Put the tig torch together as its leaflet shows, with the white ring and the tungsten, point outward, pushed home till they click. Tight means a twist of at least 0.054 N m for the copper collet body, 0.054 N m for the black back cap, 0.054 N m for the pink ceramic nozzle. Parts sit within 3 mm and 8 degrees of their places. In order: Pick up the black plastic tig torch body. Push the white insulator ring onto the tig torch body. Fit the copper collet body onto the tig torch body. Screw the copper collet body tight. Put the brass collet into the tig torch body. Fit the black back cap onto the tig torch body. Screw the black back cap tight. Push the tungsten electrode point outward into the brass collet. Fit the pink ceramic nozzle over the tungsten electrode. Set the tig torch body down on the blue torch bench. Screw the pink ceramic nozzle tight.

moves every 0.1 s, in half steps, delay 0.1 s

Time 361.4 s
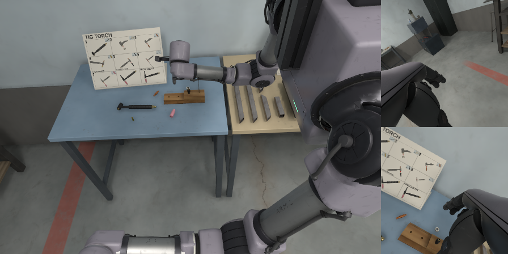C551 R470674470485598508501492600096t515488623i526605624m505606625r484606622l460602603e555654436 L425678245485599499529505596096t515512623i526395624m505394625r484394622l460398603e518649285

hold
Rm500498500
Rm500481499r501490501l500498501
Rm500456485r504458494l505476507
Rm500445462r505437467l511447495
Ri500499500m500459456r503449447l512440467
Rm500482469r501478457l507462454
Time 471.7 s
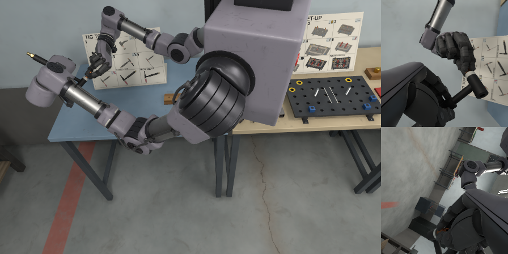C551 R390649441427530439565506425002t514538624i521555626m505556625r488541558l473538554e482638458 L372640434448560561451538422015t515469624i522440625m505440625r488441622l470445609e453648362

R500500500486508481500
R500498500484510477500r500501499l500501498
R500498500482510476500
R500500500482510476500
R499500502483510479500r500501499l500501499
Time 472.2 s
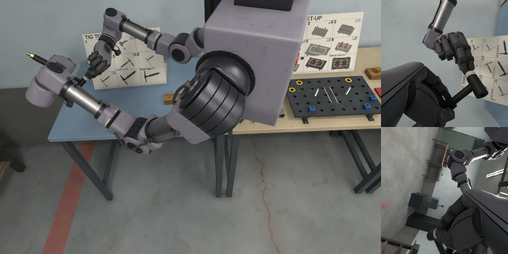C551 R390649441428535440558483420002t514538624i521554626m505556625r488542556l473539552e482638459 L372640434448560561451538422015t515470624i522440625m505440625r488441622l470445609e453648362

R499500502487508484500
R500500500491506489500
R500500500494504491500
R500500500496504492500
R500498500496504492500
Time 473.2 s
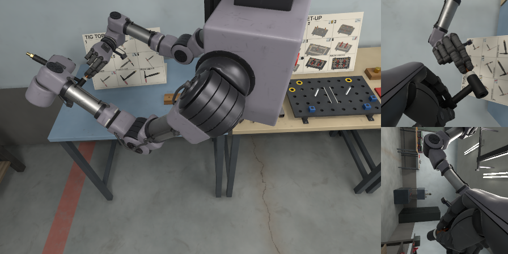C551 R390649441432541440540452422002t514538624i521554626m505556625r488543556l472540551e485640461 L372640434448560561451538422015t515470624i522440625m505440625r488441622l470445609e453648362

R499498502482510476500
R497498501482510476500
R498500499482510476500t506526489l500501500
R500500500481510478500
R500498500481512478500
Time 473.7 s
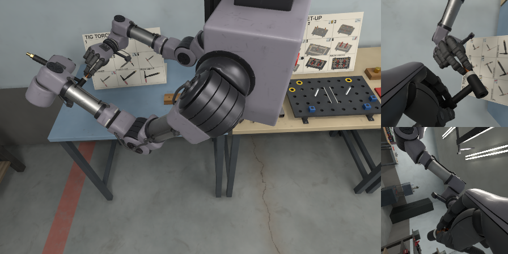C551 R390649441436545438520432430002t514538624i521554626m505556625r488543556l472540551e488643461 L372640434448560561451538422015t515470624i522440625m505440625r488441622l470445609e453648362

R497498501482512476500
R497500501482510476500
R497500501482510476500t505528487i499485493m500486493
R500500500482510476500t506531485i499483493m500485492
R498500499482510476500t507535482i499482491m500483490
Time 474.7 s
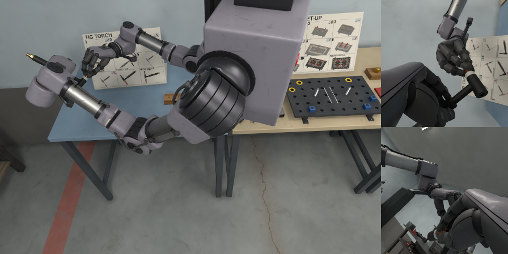C551 R390649441444549433477413456001t511538624i521552625m505556625r488543556l472541551e495651458 L372640434448560561451538422015t516470624i522440625m505440625r488442621l470445609e453648362

R500500500503498502500 L500500500
Rt511537480
L500498500
Rt503534481m500481489
Rt501524486i498479490m500491495
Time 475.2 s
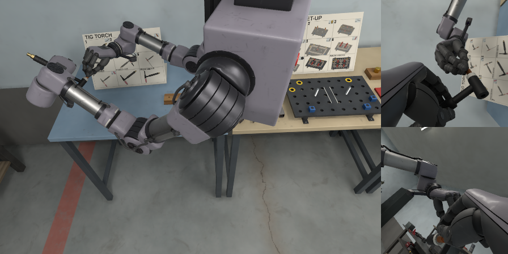C551 R390648441444549433477413456000t519550620i521555626m505547621r488543556l472541551e495651457 L373641434449560561451538422015t516469624i522440626m505440625r488441621l470445609e454648362

R501504503497502493500t501520488i498480491m500494496r500501499l500500499
R502506504489506483500t501512493i499485494m500497499r500501498l500501498
R502506504488508482500t500504497i499489496m500501500r500501498
Rt499496500i499494498m500504502r500501498l500501498
Rt498493501i500496499m500505502r500500501l500500501
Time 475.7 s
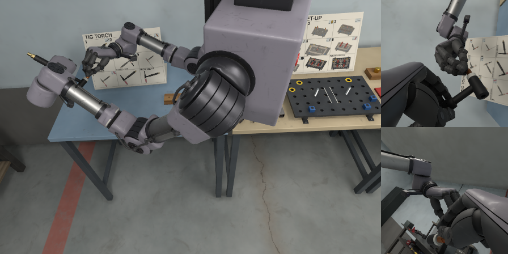C551 R390648441446549432468413463000t517549620i521556626m505549622r488544554l472541549e496652457 L373641434448560561451538421015t516469624i522440626m505440625r488441621l470445609e454648363

Rt499505498i499490497m500499500r500499503l500498503
Rt501518491i499483493m500492496
R501504503496502495500t503525486i498479490m500489493
R501504503488506485500m500489493
R501504503482508476500t504523487r500500499
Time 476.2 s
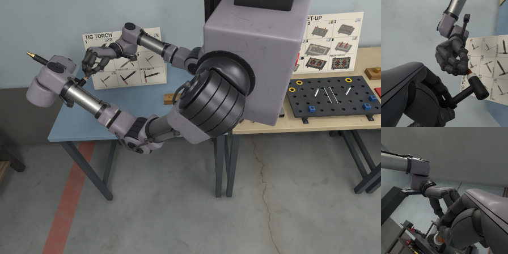C551 R390648441447549431465413466000t516550620i521554626m505550623r488543557l472540552e497653456 L372640434448560561451538421015t516469624i522440626m505440625r488441621l470445609e454648363

R499504502482510473500l500501499 Lt505462482r499504499
R499506502482510476500 Lr499504499
R502504501486508481500t504523487i498478490 Lr499504499
Lr499504499
R502506501498502496500 Lr499504499
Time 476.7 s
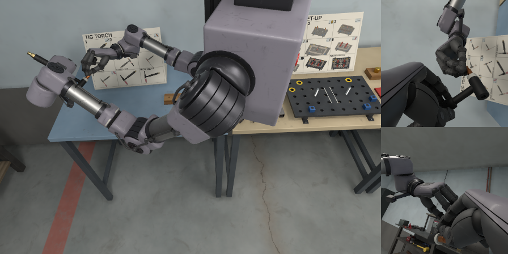C551 R390648441451548427446418482000t516551620i521555626m505550623r488543556l472541551e499655453 L372641434448560561451538421015t516469624i522440626m505440625r488441622l470445609e454648363

Lr499504499
Rt503517490i498481492m500491495r500501499l500500499 Lr499504499
R500500500500500500500t501510494i499485494m500494497r500501498l500501498 L500500500500500500500r499504499
Rt500501498i499490497m500498499r500501498 Lr499504499
Rt499493501i500495499m500502501r500501498l500501498 Lr499504499
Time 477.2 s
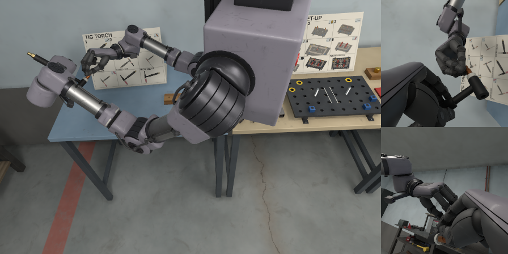C551 R390648441451548427446418483000t516550620i521556626m505550623r488544554l472541549e500656453 L372641434448560561451537421015t516469624i522440626m505440625r488441622l470445609e454648363

Rt499492502i500497500m500504502r500500501l500499501 Lr499504498
Rr500499503l500498503 Lr499504498
R500502500498502496500t500504498i499491497m500498499r500498505l501498505 Lr499504499
R500504500492506487500t502518492i499484493m500490495 Lr499503499
R500504500488508482500t504527485i498481490m500486491r500500501l500500501 Lr499503499
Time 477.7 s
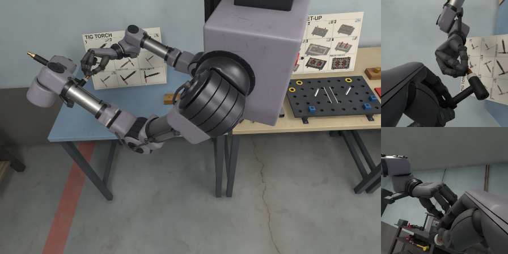C551 R390648441451548427443419485000t515546620i521553626m505552624r488542558l472539552e500656453 L372641434448560561451537421015t516469624i522440626m505440625r488440621l470445609e454648363

Rt504526486m500487492r500501499l500501499 Lr499503499
Rr500501498l500501498 Lr499503499
Lr499503499
R500500500t505523487i498481491 L500500500500500500500r499503499
Ri498480491r500500499 Lr499503499
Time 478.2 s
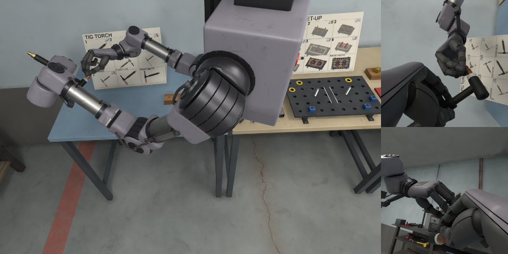C551 R390648441452547426438422491000t514550620i521553626m505551623r488543557l472540551e501657451 L372641434448560561451537421015t516469624i522440626m505440625r488440621l470445609e454648363

Lr499503499
Lr499503499
Rt505523487 Lr499503499
R500502500496502495500t504520488i498481491m500489493r500501499l500500499 Lr499503499
R499502502488506485500t503513493i499486494m500493496r500501498l500501498 Lr499503499
R500502500485506483500t501505497i499491496m500497498r500501498 Lr499502499
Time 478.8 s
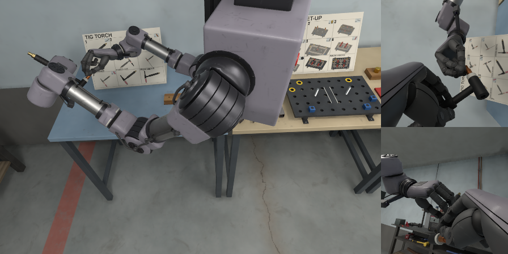C551 R390648441452547426436424493000t514550620i521554626m505552623r488543555l472540551e501657451 L372641434448560561451537421015t516469624i522440626m505440625r488440621l470445609e454648363

R500502500492504490500t500496501i500495499m500500501r500501498l500501498 Lr499502499
Rt500492502i500498500m500502502r500501500l500501500 Lr499502500
Rt500497501i500495499m500499500r500499503l500499503 Lr499502500
Rt502512495i499488495m500493496r500498504l501498504 Lr499503500
R500500500496502495500t504525487i499481491m500486492 Lr499503499
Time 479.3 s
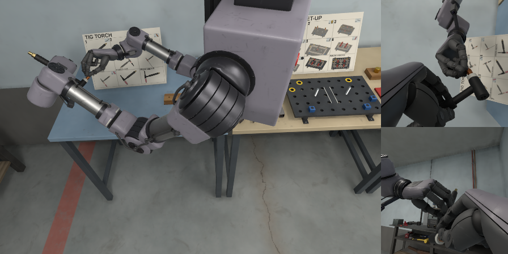C551 R390648441454546424431428499000t515545621i521554626m505553625r488543556l472541551e502658449 L372641434447560561451537421015t515469624i522440626m505440625r488440621l470445609e454648363

R499500502488506485500t504527485i498481490m500486491r500500501l500499500 Lr499504499
R499502502483508479500t505524486r500501499l500500499 Lr499504499
R500502500481510478500l500501499 Lr499503499
R500502500482510476500t506524487m500486492l500501499 Lr499503499
R500502500480510475500r500500499 Lr499503499
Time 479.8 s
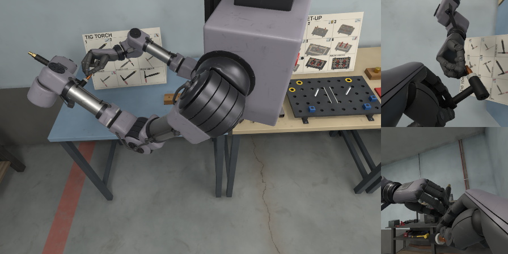C551 R390648441456543421421440512000t514550620i521552625m505553624r488543557l472540551e503659446 L373641434448560561451537421015t515469624i522440626m505440625r488440621l470445609e454648363

R499502502483510479500 Lr499503499
R500504500488506485500 Lr499503499
R500502500495504489500i498480491 Lr499504499
R502502501494504491500 Lr499504499
R502504501494502491500t505520488i499482492m500487492r500501499l500500499 L498496499r499504499
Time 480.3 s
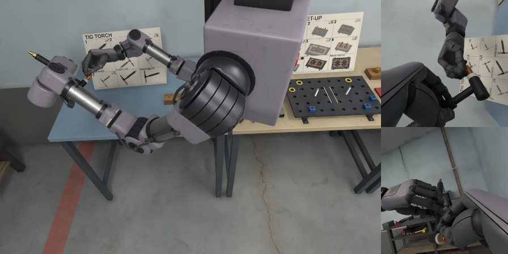C551 R390648442457540419414455524000t514551620i521554626m505553624r488543556l472540551e503660442 L373641434448560561451537421015t515469624i522440626m505440625r488439621l470445609e454648363

R500504500494502491500t503513493i499486494m500491495r500501498l500501498 Lr499504499
R500502500493504488500t502505497i499491497m500495498r500501498 Lr499504499
R500502500488508482500t503513492i499486494m500491495r500500499 Lr499505499
R500502500486508481500t505522486i498480490m500486491r500500501l500500501 Lr499505498
Rl500499501 Lr499505498
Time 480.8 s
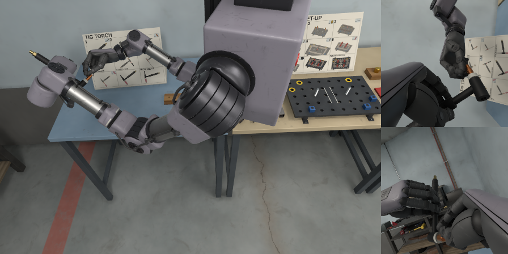C551 R390648442457538418411468532000t514550620i521554626m505553624r488544554l472541549e503660440 L373641434448560561450537421015t515469624i522440625m505439625r488439622l470445609e454648363

Rm500486492 Lr499505498
Rt505523488i498480491 Lr499504499
Rl500500501 Lr499504499
Lr499504499
R500498500 Lt507462482r499505498
R499496502t505523486m500485491 Lr499505498
R498494503t505522487 Lr499505498
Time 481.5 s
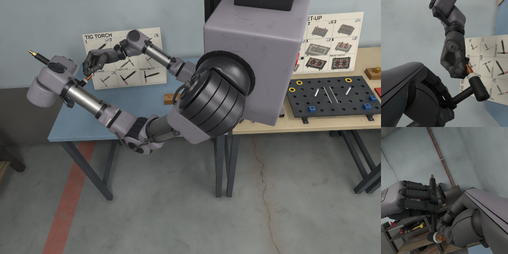C551 R390648442457537418410471533000t514551620i521554626m505553624r488544555l472540551e502660439 L373641434448560561451537421015t515469624i522440625m505440625r488439622l470445609e454648363

R500494507 Lr499504499
R505494511t505520489i498481491m500487493 Lr499503499
R509494511t505519489 Lr499503499
R511494512t504512494i499485494m500491496l500500499 Lr499503499
R512494515t503507497i499488495m500494497 Lr499503499
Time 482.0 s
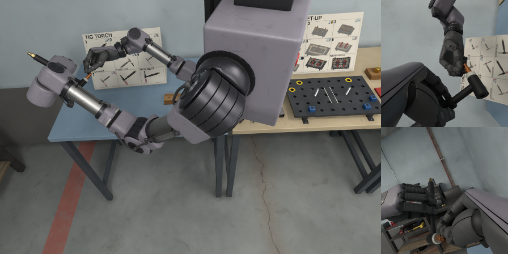C551 R391647444458537418410471533000t514551620i521554626m505552624r488544555l472541551e503660441 L372641434448560561451537421015t516469624i522440625m505440625r488440621l470445609e454648363

R510494514t503509496i499487495m500493496 Lr499503499
R508496510t503513494i499485494m500492495 Lr499503499
Rt504517492i499483493m500490494l500500501 Lr499503499
Rt504520489i498481491m500489493 Lr499503499
R500500500t505523487i498479490m500487492 Lr499503499
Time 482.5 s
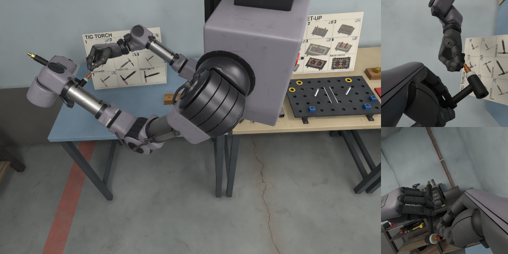C551 R393646447458537418410471533000t514550621i521554626m505552624r488544555l472540550e505660444 L372641434448560561451537421015t516469624i522440625m505440625r488440621l470445609e454648363

Rt505524486i498478490m500486492 Lr499503499
R502502501t505521488i499482492m500488493r500499501 Lr499503499
R503506502t502506495i499493496m500497497r500498504l500498503 Lr499503499
R505508503499502502500t501486501i501508501m500509501r500499507l501497505 Lr499503499
R507508504t500478503i501512501m500514502r500498509l501497506 Lr499503499
R506506502501500503500i501512501r500498507l500499505 Lt505462481r499502499
R502502501504498505500i501506500l500500504 Lr499502499
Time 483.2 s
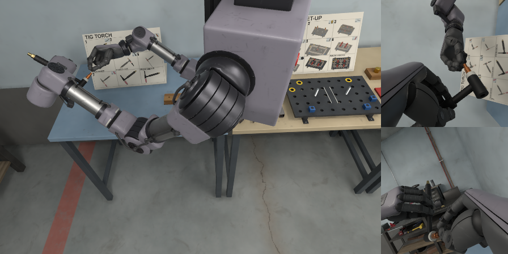C551 R394647447457537418411471534004t515541621i522560627m505559625r488542562l473537556e506661444 L372641434448560561451537421015t516469624i522440625m505440625r488440621l470445609e454648363

R500500500508496510500m500501500 Lr499502500
R500500500514492519500i500499499 Lt505462482r499502500
R500500500523488530500 Lr499503499
R500498500533484541500t501501501 Lr499504499
R501498498545478556500 Lr499504499
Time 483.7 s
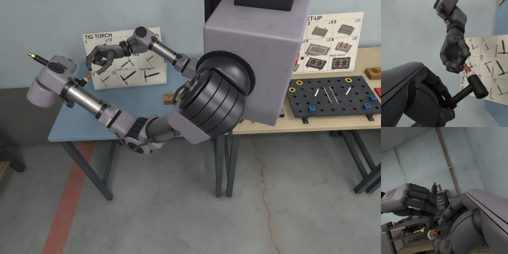C551 R394648447456540420415454524022t514528623i522565626m505565626r489540566l473537560e507661447 L372641434448560561451537421015t516469624i522440625m505440625r488440622l470445609e454648363

R504500498557470569500i500499500m500499500 Lr499503499
R503500499565466579500 Lr499503499
R503498499564466581500 Lr499503499
R503498499565466583500 Lr499503499
R503500499566466582500 Lr499503499
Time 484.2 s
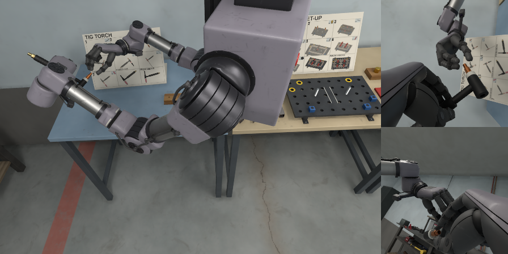C551 R395648447446549431463413468020t515529624i522564626m505564626r489540566l473537560e502655460 L372641434448560561451537421015t516469624i522440625m505440625r488440622l470445609e454648363

R503502499566466582500 Lr499503499
R501504498568464583500 Lr499503499
R501504498565466579500 Lr499503499
R502502501561470571500 Lr499503499
R502504501555474562500 Lr499503499
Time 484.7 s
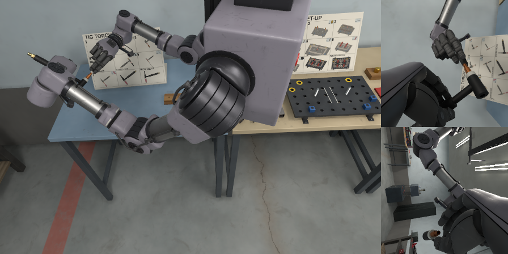C551 R395648447430539441540453422019t515529624i522564626m505564626r489540566l473537560e490643465 L372641434448560561451537421015t516469624i522440625m505440625r488440622l470445609e454648363

R500502500542478549500 Lr499503499
R498500499527484532500 Lr499503499
R500500500513494513500 Lr499503499
Lr499503499
Lr499503499
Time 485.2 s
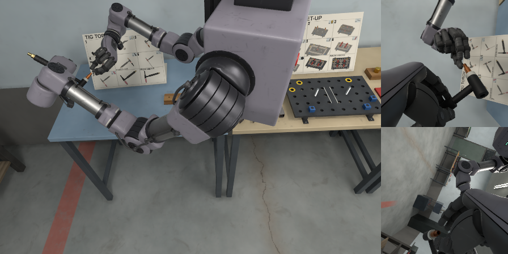C551 R395648448426530440563501422019t515529624i522564626m505564626r489540566l473537560e486641463 L372641434448560561451537421015t516469624i522440625m505440625r488440622l470445609e454648363

Lr499503499
R497500498 Lr499503499
R493502493 Lr499503499
R489506488 Lr499503499
R488508482 Lr499503499
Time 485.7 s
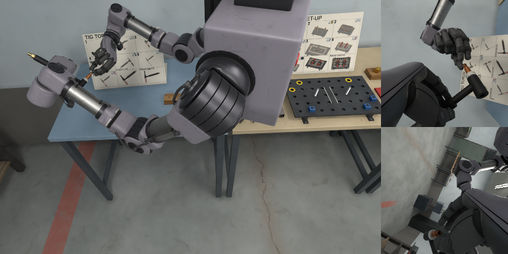C551 R394648446426530440563501422019t515529624i522564626m505564626r489540566l473537560e486640462 L372641434448560561451537421015t516469624i522440625m505440625r488440622l470445609e454648363

R486508481 Lr499503499
R487506484498500499500 Lr499503499
R489504488 Lr499503499
R492504490 Lr499503499
R494504494 Lr499503499
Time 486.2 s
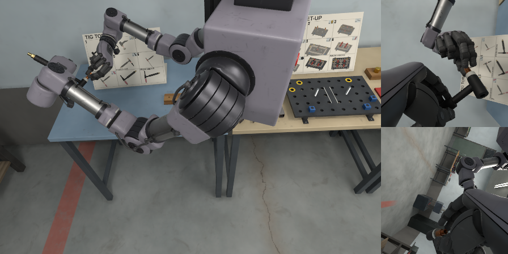C551 R391650442426530440563500422019t515529624i522564626m505564626r489540566l473537560e483639459 L372641434448560561451537421015t516469624i522440625m505440625r488440622l470445609e454648363

Lr499503499
Lr499503499
Lr499503499
Lr499503499
Rt500503500i500496500m500496500 Lr499503499
Rt500505500i499494500m500494500 Lr499503499
R500498500497502498500i499493499m500494499 Lr499503499
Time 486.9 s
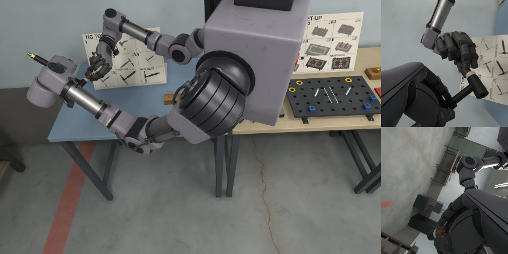C551 R390651442426530440563500422016t515531624i522562626m505562626r489540566l473537560e482639459 L372641434448560561451537421015t516469624i522440625m505440625r488440622l470445609e454648363

R500498500491504489500t500505500i499493499m500494499 Lr499503499
R500500500486506481500t500504500i499494500m500494500 Lr499503499
R499498502481508478500t500502500i500497500m500495500 Lr499503499
R500498500481510478500t500504499m500499499 Lr499503499
R500500500482510476500t501513495i500495497m500496497r500500498l500500498 Lt504462482r499503499
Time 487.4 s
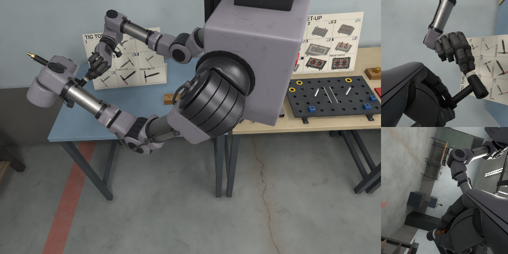C551 R390650442427534440557482420005t515534625i521555626m505554626r489540566l473537560e483639460 L372641434448560561451537421015t516469624i522440625m505440625r488440622l470445609e454648363

R498500499480510475500t503521492i499491496m500493495r500500497 Lr499503499
R498498499479510477500t504522491i499489495m500490494l500500497 Lr499503499
R500498500479510477500t504518493i499491496m500490495r500500497 Lr499503499
R499498502482510476500t504514495i499494497m500492496r500500497l500500498 Lr499503499
R499500502486508481500t505516494i499493497m500490495l500500498 Lr499503499
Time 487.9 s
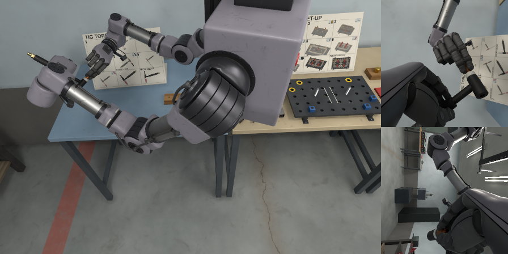C551 R390650441430539440543455421003t513537624i521554624m505556625r489540562l473537556e485641461 L372641434448560561451537421015t515469624i522440625m505440625r488440622l470445609e454648363

R500500500491504492500t505519493i499492497m500489495r500500497l500500498 Lt505462482r499503499
Rt505521492i499491497m500488494l500500498 Lr499503499
Rr500501497l500501498 Lr499503499
Rl500501498 Lr499503499
R499500502499502497500t507529486i499488494m500484491l500501498 Lr499503499
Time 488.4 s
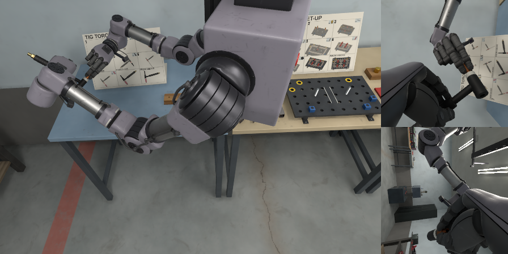C551 R390650441431540439538448423003t513537624i521553625m505556625r488541558l473538553e486642461 L372641434448560561451537421015t515469624i522440625m505440625r488440622l470445609e454648363

R499500502494504491500t507533484i499486493m500482490r500501499 Lr499503499
R497498501488506485500t508534483i499485493m500481489l500501499 Lr499503499
R498498499484508480500t505533483r500501499 Lr499502500
R498500499482510476500t504532483i499487494m500480489r500501499l500501499 Lm500511495r499502500
R498500499482510476500r500501499l500501499 Lt504461481r499502500
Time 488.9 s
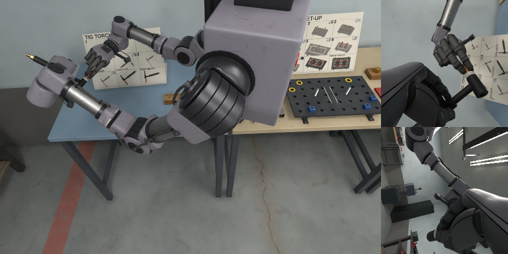C551 R390650441433542439527437427000t516539624i521551624m505557625r488542556l472539551e487643461 L372641434448560561451537421015t516470624i522440625m505441625r488441621l470445609e454648363

R497498501486508481500i499489495 Lr499503499
hold
hold
R498500499i499492496m500479488 Lr499502499
Lr499502500
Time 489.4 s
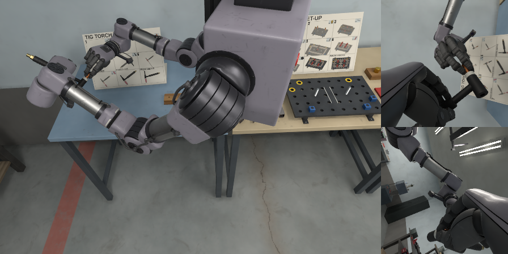C551 R390650442435544438517429432000t518541623i520547622m505556625r488543556l472540551e489645461 L372641434448559561451537421015t516470624i522440625m505441625r488442621l470445609e454648363

Rt500516493i500496498m500489494 Li498523489r499502500
R498500499503498502500t498499500i500499500m500499500 Lr499502500
R498500499504498505500t498497501i500499500m500502501 Lr499503499
R498498499504498505500t498498500i500500499
R498498499505498503500t499499500i500501499m500502500
